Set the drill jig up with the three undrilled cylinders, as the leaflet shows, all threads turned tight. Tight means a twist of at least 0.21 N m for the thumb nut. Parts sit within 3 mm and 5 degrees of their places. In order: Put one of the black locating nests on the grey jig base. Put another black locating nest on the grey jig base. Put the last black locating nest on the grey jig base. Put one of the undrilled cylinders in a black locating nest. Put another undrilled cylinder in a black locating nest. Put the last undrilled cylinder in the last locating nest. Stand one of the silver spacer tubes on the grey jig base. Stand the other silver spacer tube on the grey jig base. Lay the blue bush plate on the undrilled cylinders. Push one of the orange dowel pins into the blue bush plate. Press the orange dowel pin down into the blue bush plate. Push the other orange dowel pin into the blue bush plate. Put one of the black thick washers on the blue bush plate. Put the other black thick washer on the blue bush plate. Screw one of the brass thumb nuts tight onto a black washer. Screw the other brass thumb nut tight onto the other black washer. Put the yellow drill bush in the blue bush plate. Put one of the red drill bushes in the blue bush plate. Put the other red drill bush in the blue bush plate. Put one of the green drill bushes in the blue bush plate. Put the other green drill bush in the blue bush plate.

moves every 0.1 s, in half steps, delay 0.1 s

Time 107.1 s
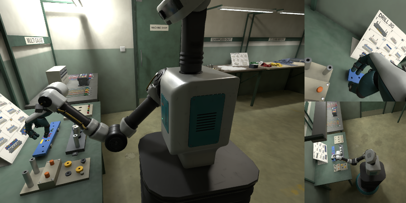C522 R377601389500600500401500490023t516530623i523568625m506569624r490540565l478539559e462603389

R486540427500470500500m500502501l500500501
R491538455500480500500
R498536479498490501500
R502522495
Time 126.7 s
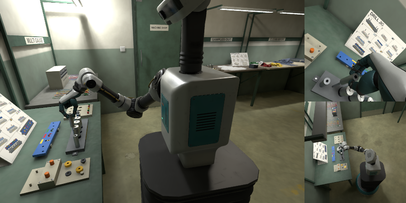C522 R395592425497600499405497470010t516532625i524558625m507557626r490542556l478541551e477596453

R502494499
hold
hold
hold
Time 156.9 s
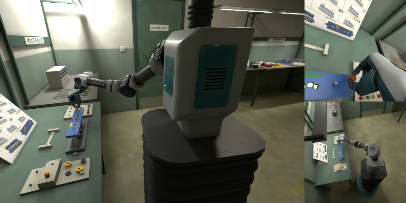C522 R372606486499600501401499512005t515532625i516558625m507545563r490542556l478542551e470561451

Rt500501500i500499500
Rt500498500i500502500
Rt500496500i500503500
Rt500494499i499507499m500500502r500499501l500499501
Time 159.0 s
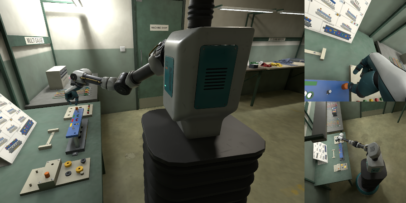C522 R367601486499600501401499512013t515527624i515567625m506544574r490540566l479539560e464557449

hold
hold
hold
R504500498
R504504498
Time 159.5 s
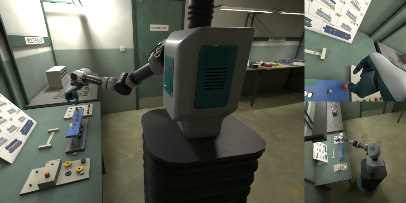C522 R368601486499600501401499512013t515527624i515567625m506544574r490540566l479539560e465557449

R503508496
R503508496
R503508496
R504508498
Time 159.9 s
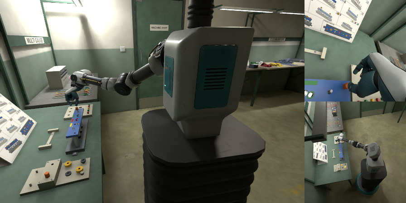C522 R368603486499600501401499512013t515527624i515567625m506544574r490540566l479539560e464557448

R504508498
R504508498
R505510496
R505516496
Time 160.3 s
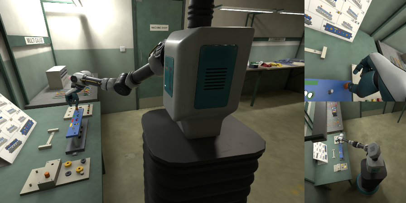C522 R368605486499600501401498512013t515527625i515567625m506544574r490540566l479539560e464557448

R504520498
R504524498
R504530498
R503534496
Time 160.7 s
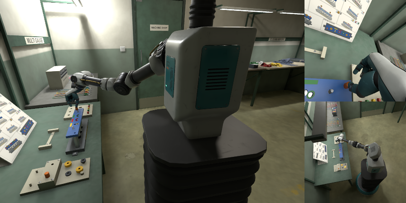C522 R368605486498600501401498512012t516528624i515567625m506544574r490540566l479539560e463557447

R503538496t499498501
R505542496t499497501
R505546496
R496502500
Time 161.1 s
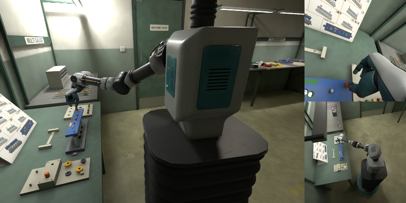C522 R368605486498600501401498512011t516529623i515567625m506544574r490540566l479539560e462556447

Rt498495502
hold
Rt499498501
R506506495
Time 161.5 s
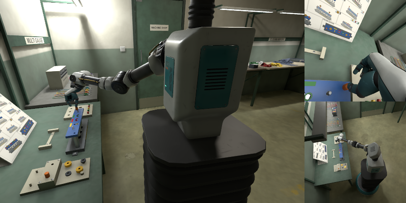C522 R366605487499600500401499512015t515526625i515567625m506544574r490540566l479539560e461555447

R506506495501500502500t499500500
Rt499500500
R504502498
R504500498
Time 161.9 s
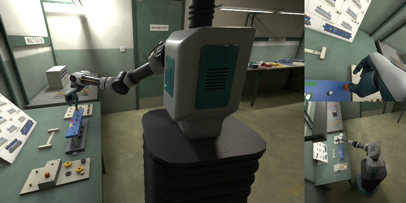C522 R367605487498600501401498512013t514527625i515567625m506544574r490540566l479539560e462556447

R504494498
R505490496
R505488496
Rt500501499
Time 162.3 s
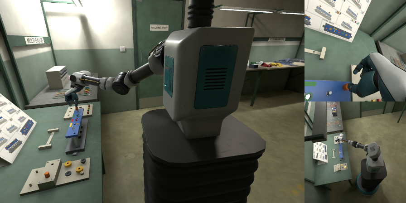C522 R367604487499600501401499512014t514526625i515567625m506544574r490540566l479539560e463556447

R504492498
Rt501501500
hold
Rt500498500i500502500
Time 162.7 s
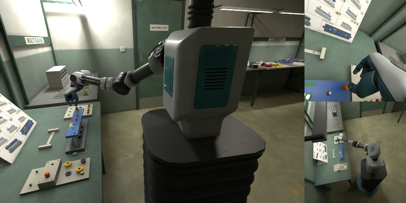C522 R367604487498600501401498512013t514527624i515567625m506544574r490540566l479539560e463556448

R506488490500498500500t500498500
R509478478500492500500
R515476453500484500500
R520484423500476500500
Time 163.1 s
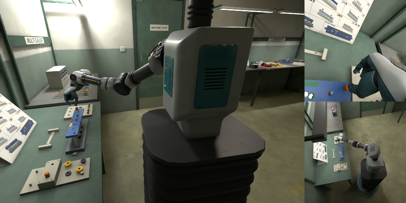C522 R367601484498600501400498509015t515526624i515568625m506544574r490540566l479539560e464557448

R527496400500470500500
R530502388500466500500
R530506383500466500500
R529506381499464498500
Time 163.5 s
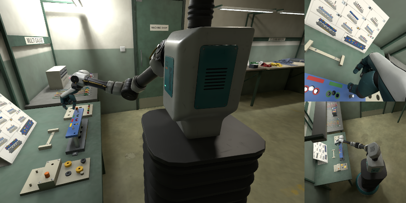C522 R372601465498600501401498489015t515526624i515568625m506544574r490540566l479539560e472565449

R529506381499464498500
R529504381499464498500
R530506383500464500500
R530504383500464500500
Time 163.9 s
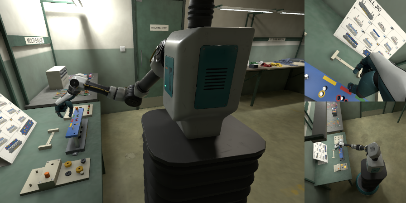C522 R377603442499600501406499465015t515526624i515568625m506544574r490540566l479539560e477573445

R530506383499464498500
R529504381497464499500
R529506381497464499500
R528506384500464500500
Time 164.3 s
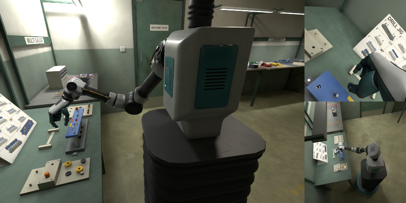C522 R382604422499600500416499446015t515526624i515568625m506544574r490540566l479539560e478579434

R527506382500464500500
R527504382500464500500
R529504386499466498500
R530504383499464498500
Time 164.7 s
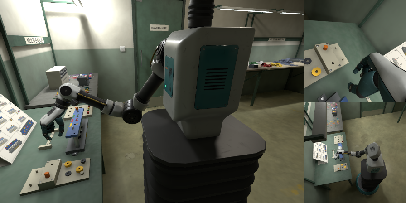C522 R387606396499600500434499425015t515526624i515568625m506544574r490540566l479539560e477584419

R530506383500466500500
R530508383500464500500
R527516391500466500500
R524526404500468500500
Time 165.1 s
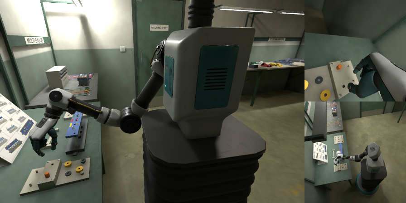C522 R393608373499600500454499411015t515526624i515568625m506544574r490540566l479539560e477585400

R518538433500476500500
R510544466
R504534494500496500500
R503518501
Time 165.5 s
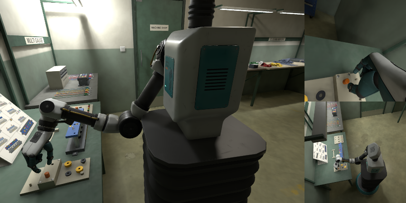C522 R395616362499600500466499406015t515526624i515568625m506544574r490540566l479539560e478584389

hold
hold
hold
R501508497
R499520498
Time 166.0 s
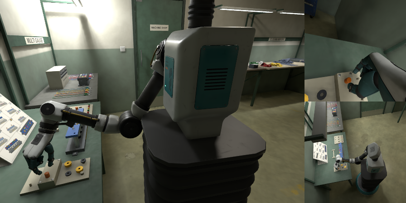C522 R396618362499600500467499406015t515526624i515568625m506544574r490540566l479539560e478585390

R500528500
R500526500
R502520499
R501514497
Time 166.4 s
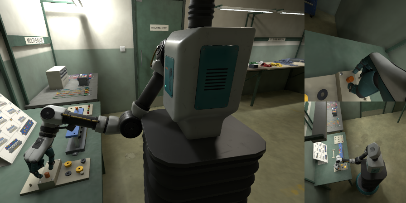C522 R395622362500600499467499406015t515526624i515568625m506544574r490540566l479539560e478585390

hold
R504500498
hold
hold
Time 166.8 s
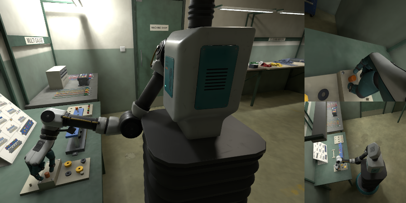C522 R395625362499600500467499406015t515526624i515568625m506544574r490540566l479539560e479585390

hold
hold
hold
R499498498
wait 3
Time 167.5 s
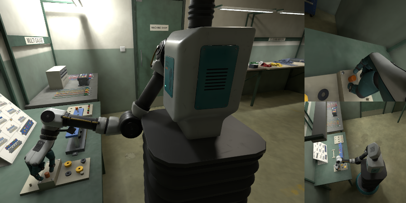C522 R395625362500600499467499406015t515526624i515568625m506544574r490540566l479539560e478585390

Rt500505500i500497500
hold
Rt500505500i500496500
Rt500504500i500496500
Rt500504500i500496500
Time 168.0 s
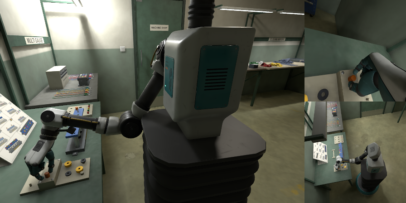C522 R395625362499600499467499406010t515530624i515566625m506544574r490540566l479539560e478585390

Rt500504500i500496500
Rt500505500i500496500
Rt500501500i500499500
Rt501505498i501496499m500500499l500500499
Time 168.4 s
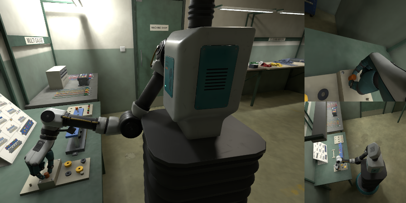C522 R395625362499600500467499406004t515533625i515562625m506544574r490540566l479539560e478585390

Rt501509496i501492497m500500497r500500497l501500497
Rt501509497
Rt501509498i501492498m500500497r500500497l501500497
R504492498m500500497r500500497l501500497
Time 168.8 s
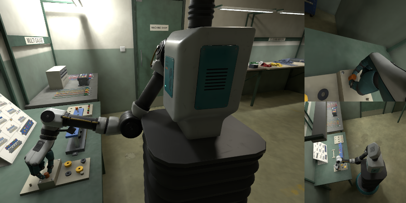C522 R395625362499600500467499406003t515535624i516561625m506544572r490540563l479539557e478585390

R504476498m500500497
R503456501m500500497r500500497l500500498
R503434505500504500500
R503424514500510500500m500500497r500501497l500501498
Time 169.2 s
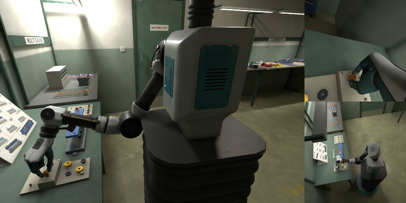C522 R395621362499600499467499406003t515535624i515561625m506544569r490540560l479539554e478585390

R506430539500522500500
R510444566500532500500m500500497
R515458584500538500500m500500497r499501499l500501499
R512462588498538501500
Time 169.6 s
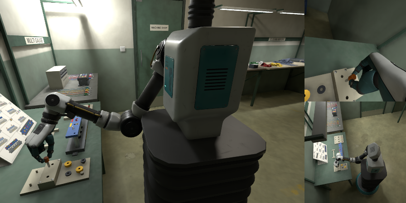C522 R395610368499600499457499410003t515535624i515561625m507544566r491540558l479540552e479586394

R512462588500538500500
R511462586500538500500m500501499r500502499l500501499
R512462583500538500500
R511462586500540500500
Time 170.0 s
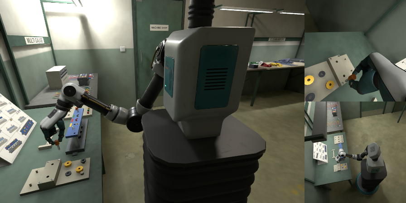C522 R398602387499600499433498426003t515535624i515561625m507545563r490542557l478541551e483589409

R512462588500540500500
R511464586500538500500
R511468581498534501500
R510478571498532501500
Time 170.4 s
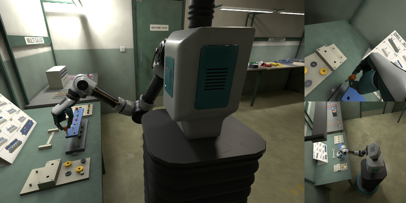C522 R399595405498600499416498446003t515535624i515561625m507545563r490543556l478542551e487587428

R508498547500522500500
R505518520500512500500
R502520504
hold
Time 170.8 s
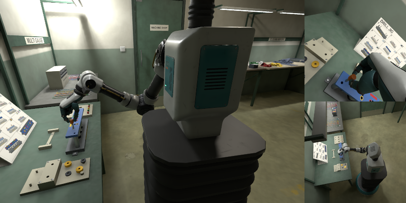C522 R401594416498600499408497461003t515535624i515561625m507545563r490543556l478542551e492584440

R501498497503500501500
hold
hold
hold
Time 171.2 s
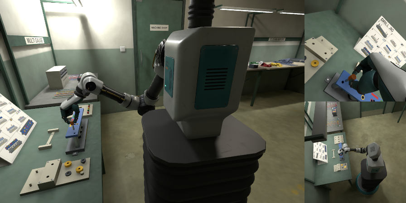C522 R401596416497600499408497461003t515535624i515561625m507545563r490543556l478542551e493585439

R501500497
R501504497
R501508497
R501510497
R501510497
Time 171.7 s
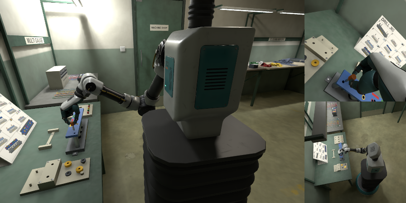C522 R401597416498600500408498461003t515535624i515561625m507545563r490543556l478542551e493585439

R501510497
R501510497
R501508497
R501508497
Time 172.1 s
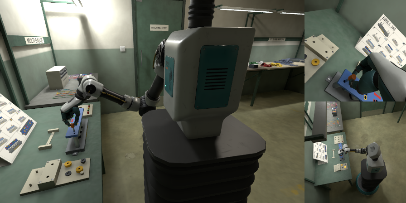C522 R401599415497600500408497461003t515535624i515561625m507545563r490543556l478542551e494586438

R501508497
R501508497
R504508498
R504508498
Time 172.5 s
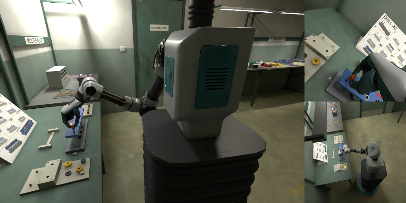C522 R401601415497600500408497461003t515535624i515561625m507545563r490543556l478542551e495587437

R504510498
R502508499
R502508499
R503508501
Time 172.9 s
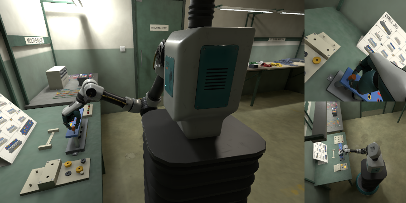C522 R401604415498600499408498461003t515535624i515561625m507545563r490543556l478542551e496587437

R502510499
R502510499
R501508497
R501508497t500508498i502491497
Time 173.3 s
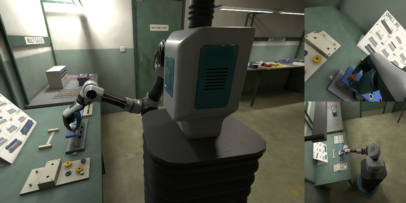C522 R401606416497600499408497461003t515535624i515561625m507545563r490543556l478542551e497588437

R501508497
R502510499
hold
hold
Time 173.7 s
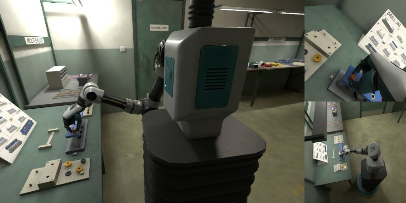C522 R401609416497600500408497461003t515534625i516561625m507545563r490543556l478542551e498588436

hold
R501500497t500505499i500495499
Rt500501500i500499500
Rt500498500i500502500
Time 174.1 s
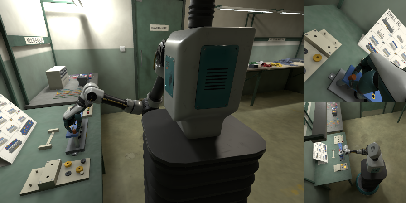C522 R401609416497600500408497461004t514535625i516561625m507545563r490543556l478542551e498588436

Rt500496500i500504500
Rt501490500i500508500m500500502r500499501l500499501
Rt501488500i500511500m500499505r500497503
Ri499506500m500500506r500498506l501498505
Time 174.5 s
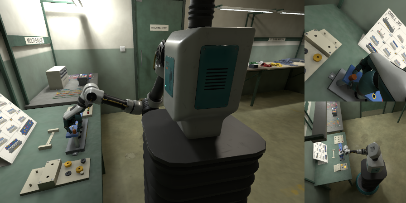C522 R401609416498600500408498461011t514529625i516566625m507545563r490542556l478542551e498588436

Rm500500506l501499504
Rt500499500m500500505r500500503
Rm500499504r500500502l501499503
R501488497m500499503r500500502
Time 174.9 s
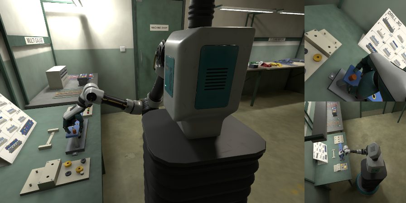C522 R401609416497600500408498461023t515521625i515572625m507545571r490540562l479540555e498588436

R501470497r500500502l500499502
R505456493500498500500r500500502l500500502
R517456476500490500500r500500502
R532476456500480500500
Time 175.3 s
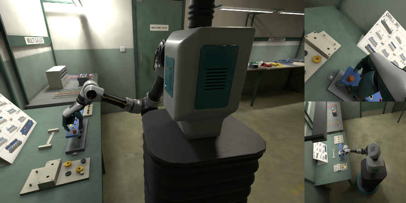C522 R401606416497600499408497461022t515521625i515572625m507544573r490540564l479539558e497587437

R545514433501472497500
R552548421501466497500
R557566416501464497500
R554566420500466500500
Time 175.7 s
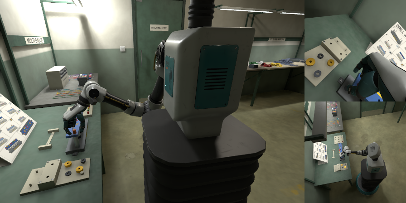C522 R409606405498600499416498446022t515521625i515572625m507544574r490540566l479539559e500591429

R549564427500468500500
R539560443500472500500
R524554466502482499500
R512542483501490497500
